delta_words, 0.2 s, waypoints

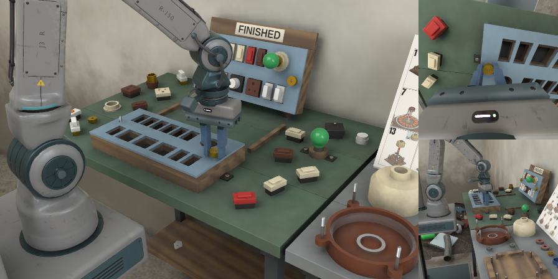R -9 505 901, 0 100 0, -90 0 44, 23. Camera 565, -2 47 88, 100 4 0

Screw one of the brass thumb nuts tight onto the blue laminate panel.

R right 0 ccw 1 close 11
